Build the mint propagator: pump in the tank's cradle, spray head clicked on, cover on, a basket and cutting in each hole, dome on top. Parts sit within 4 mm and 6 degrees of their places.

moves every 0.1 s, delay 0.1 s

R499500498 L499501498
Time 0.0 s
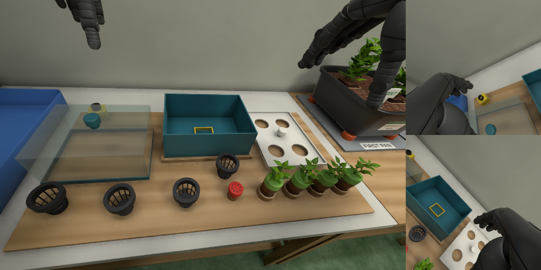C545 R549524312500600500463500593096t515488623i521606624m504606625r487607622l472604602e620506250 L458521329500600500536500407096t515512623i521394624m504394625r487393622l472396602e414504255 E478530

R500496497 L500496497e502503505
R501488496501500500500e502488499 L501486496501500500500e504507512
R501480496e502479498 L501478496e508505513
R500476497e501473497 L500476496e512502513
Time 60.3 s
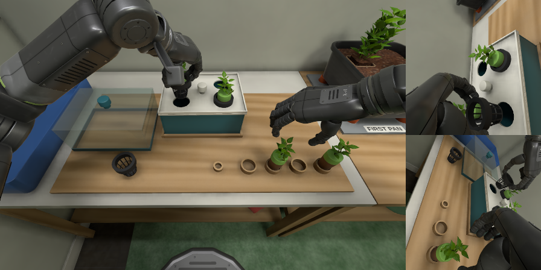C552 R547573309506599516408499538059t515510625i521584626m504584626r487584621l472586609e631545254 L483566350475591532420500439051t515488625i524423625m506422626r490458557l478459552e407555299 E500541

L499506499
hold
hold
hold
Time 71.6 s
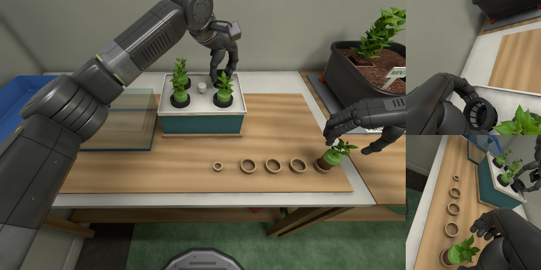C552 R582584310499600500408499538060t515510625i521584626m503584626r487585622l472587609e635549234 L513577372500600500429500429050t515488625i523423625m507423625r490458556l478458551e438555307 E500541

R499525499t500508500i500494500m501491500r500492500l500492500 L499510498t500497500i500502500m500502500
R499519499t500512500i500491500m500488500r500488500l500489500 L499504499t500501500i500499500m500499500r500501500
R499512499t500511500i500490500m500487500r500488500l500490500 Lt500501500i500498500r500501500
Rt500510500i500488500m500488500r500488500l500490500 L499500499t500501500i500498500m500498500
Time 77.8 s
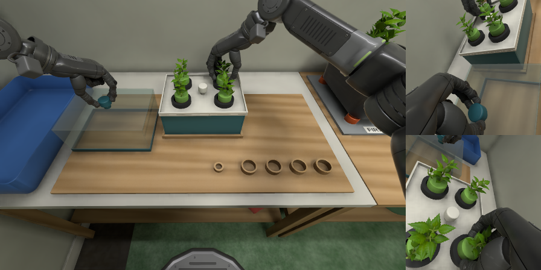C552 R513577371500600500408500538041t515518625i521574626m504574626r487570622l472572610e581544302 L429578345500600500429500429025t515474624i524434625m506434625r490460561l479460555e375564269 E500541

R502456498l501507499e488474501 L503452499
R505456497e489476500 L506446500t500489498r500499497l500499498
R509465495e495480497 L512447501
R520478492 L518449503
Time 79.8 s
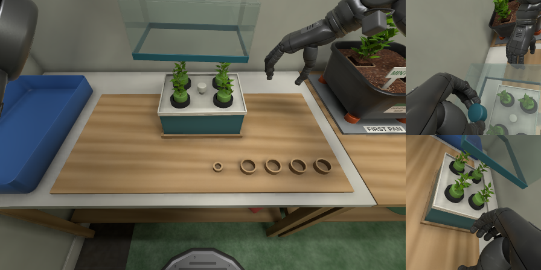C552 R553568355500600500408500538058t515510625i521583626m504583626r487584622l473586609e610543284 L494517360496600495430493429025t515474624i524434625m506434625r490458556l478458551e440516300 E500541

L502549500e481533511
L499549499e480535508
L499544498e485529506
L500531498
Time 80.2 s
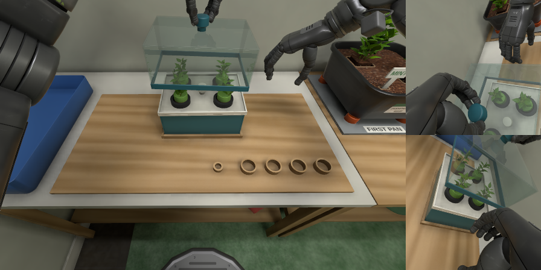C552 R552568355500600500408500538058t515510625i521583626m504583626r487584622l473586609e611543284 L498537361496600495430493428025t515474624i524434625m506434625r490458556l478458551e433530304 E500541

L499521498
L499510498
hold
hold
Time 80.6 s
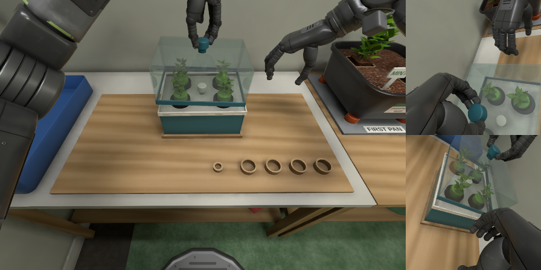C552 R553568355500600500408500538058t515510625i521583626m504583626r487584622l473586609e611543284 L498547361496600495430493428025t515474624i524434625m506434625r490458556l478458551e430537305 E500541

hold
hold
Lt502489497m500505499l500500499
R498500499 L497500498
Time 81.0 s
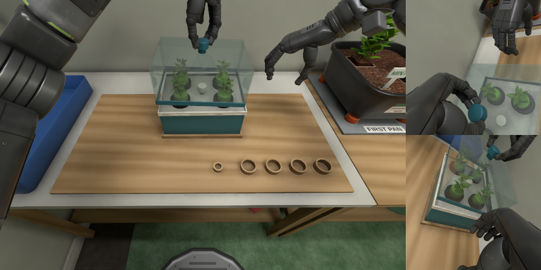C552 R553568355500600500408500538058t515510625i521583626m504583626r487584622l473586609e611543284 L498547361496600495430493428025t515474624i524434625m506434625r490458556l478458551e430537305 E500541

R497500499
hold
hold
hold
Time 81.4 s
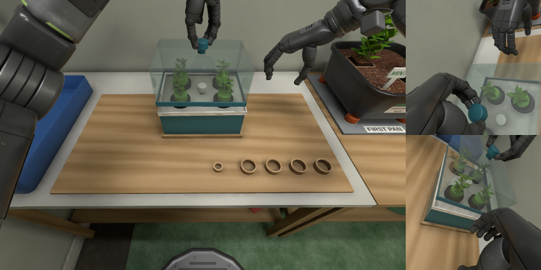C552 R552568356500600500408500538058t515510625i521583626m504583626r487584622l473586609e610543284 L497547361496600495430493429025t515474624i524434625m506434625r490457556l478458551e429538305 E500541

L499503499
L498507500
L498508500
L499507500
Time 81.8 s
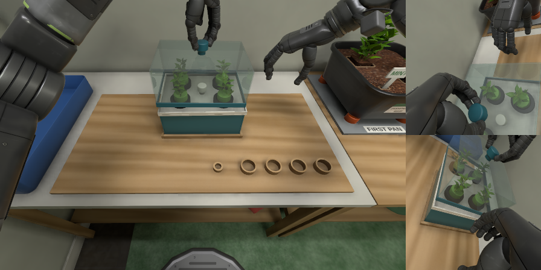C552 R552568356500600500408500538058t515510625i521583626m504583626r487584622l473586609e610543284 L497548361496600495430493428025t515474624i524434625m506434625r490457556l478458551e429538305 E500541

L501504501
L503502502
L503501502501501500500
L501501501501501499500
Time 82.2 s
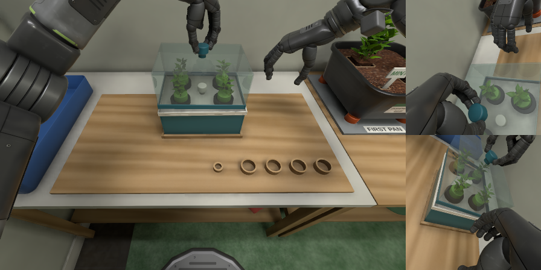C552 R552568355500600500408500538058t515510625i521583626m504583626r487584622l473586609e610543284 L498550362496600495430493429025t515474624i524434625m506434625r490457556l478458551e430539305 E500541

L498504498502500498500
L496506495504500497500
L495507493504500498500
L496505493502500498500
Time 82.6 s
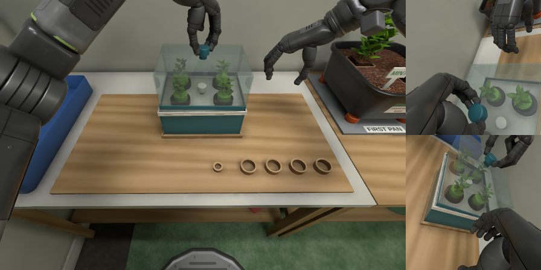C552 R552568355500600500408500538058t515510625i521583626m504583626r487584622l473586609e610543284 L498552362498600498430497429025t515474624i524434625m506434625r490457556l478458551e427542305 E500541

L497503496
hold
hold
Lt500494499i500503500m500503499
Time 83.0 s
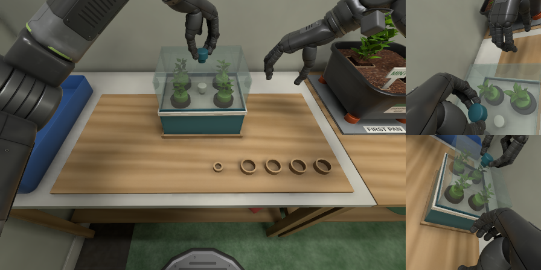C552 R552568356500600500408500538058t515510625i521583626m504583626r487584622l473586609e610543284 L497553361500600500430500429025t515474624i524434625m506434625r490457556l478458551e424544305 E500541

Lt500499500i500500501m500500501
Lt500501500i500499500m500499500
Lt500501500i500498500m500498500
Lt500502499i500498499m500498499
L499499499t500503500i500497500m500497500
L499491499t500507500i500493500m500492500r500500503l500501503
L498481498i500493500r500501504
L496473497t500504500r500502507l501502506
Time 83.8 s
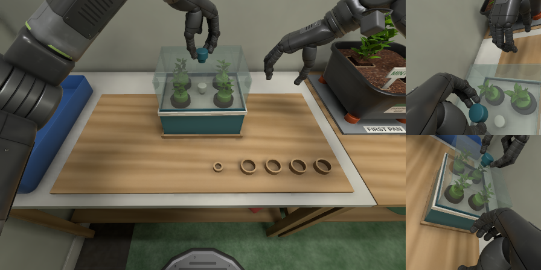C552 R552568356500600500408500538058t515510625i521583626m504583626r487584622l473586609e610543284 L497552361500600500430500429035t515479624i524429625m506429625r490458557l478459551e425543305 E500541

L493469495m500498500l501501503
L485472492r500500503
L475479489r500500502l500500502
L464488485r500500502e472495492
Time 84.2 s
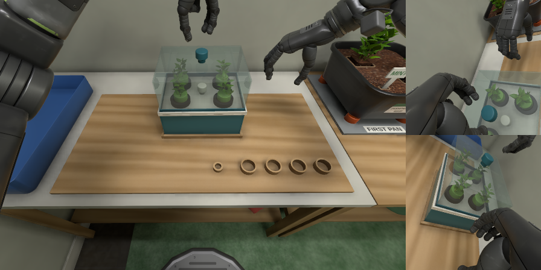C552 R552568356500600500408500538058t515510625i521583626m504583626r487584622l473586609e610543284 L494540360500600500430500429044t515483624i524424625m506424625r490459563l478460556e425536304 E500541

L457496481r500500502
L455503480r500500502l501500502
L456508480500500500500
L461512482
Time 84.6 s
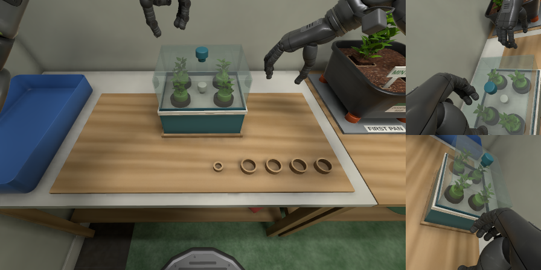C552 R552568355500600500408500538058t515510625i521583626m504583626r487584622l473586609e611543284 L478536352500600500430500429044t515483624i524424625m506424625r490459565l478461558e411537299 E500541

L467513485
L477512489
R500501499 L486510493
L493506496
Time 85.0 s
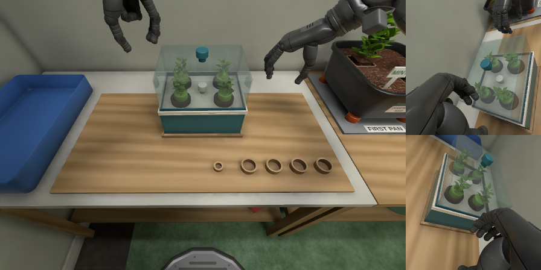C552 R552568355500600500408500538058t515510625i521583626m504583626r487584622l473586609e611543284 L464541346500600501430500429044t515483624i524424625m506424625r490459566l479461559e399544294 E500541

hold
hold
hold
hold
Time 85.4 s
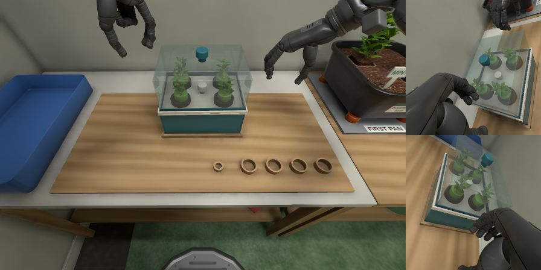C552 R552568355500600500408500538058t515510625i521583626m504583626r487584622l473586609e611543284 L462543346500600500430500429044t515483624i524424625m506424625r490459566l479461559e397545293 E500541

hold
L500501499
hold
hold
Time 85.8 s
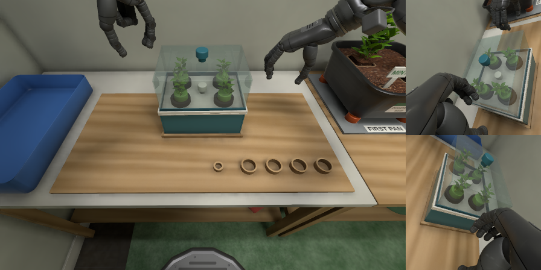C552 R552568355500600500408500538058t515510625i521583626m504583626r487584622l473586609e611543284 L462543346500600500430500429044t515483624i524424625m506424625r490459566l479461559e397545293 E500541

L500501499
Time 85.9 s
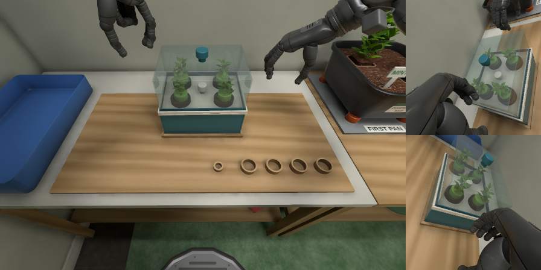C552 R552568355500600500408500538058t515510625i521583626m504583626r487584622l473586609e611543284 L462543346500600500430500429044t515483624i524424625m506424625r490459566l479461559e397545293 E500541

done
